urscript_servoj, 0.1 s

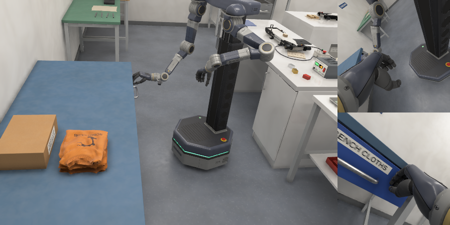R joints -7 14 -13 34 -127 -53 146, 579 -200 708, 74 -27 -62, 59 -21 78, 0, tips 15 38 125, 21 55 125, 4 51 123, -13 57 122, -27 58 110. L joints 98 70 -122 114 -81 63 94, 242 227 853, -1 -4 -100, 12 99 -4, 44, tips 15 -17 124, 21 -76 125, 4 -76 126, -13 -77 122, -27 -79 109. Torso joints 611. Base. Camera 1381 1735 1727, -43 -74 -52, -88 46 7
servoj([-0.1247, 0.2405, -0.2346, 0.5904, -2.2105, -0.9212, 2.5498]) # right
rq_move(254) # right
set_thumb([0.015, 0.038, 0.125]) # right
set_index([0.021, 0.055, 0.125]) # right
set_middle([0.004, 0.051, 0.123]) # right
set_ring([-0.013, 0.057, 0.122]) # right
set_little([-0.027, 0.058, 0.110]) # right
servoj([1.7023, 1.2280, -2.1261, 1.9864, -1.4095, 1.1008, 1.6340]) # left
rq_move(138) # left
set_thumb([0.015, -0.017, 0.124]) # left
set_index([0.021, -0.076, 0.125]) # left
set_middle([0.004, -0.076, 0.126]) # left
set_ring([-0.013, -0.077, 0.122]) # left
set_little([-0.027, -0.079, 0.109]) # left
set_torso([0.611])
set_base([0.000, 0.000, 0.0000])

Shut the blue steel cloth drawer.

servoj([-0.1191, 0.2307, -0.2344, 0.6078, -2.2088, -0.9071, 2.5436]) # right
rq_move(240) # right
set_index([0.021, 0.056, 0.125]) # right
set_middle([0.004, 0.061, 0.127]) # right
set_ring([-0.013, 0.058, 0.122]) # right
set_little([-0.028, 0.058, 0.110]) # right
servoj([1.7011, 1.2280, -2.1253, 1.9872, -1.4099, 1.1007, 1.6362]) # left
set_index([0.021, -0.076, 0.126]) # left
set_base([0.000, 0.000, 0.0001])
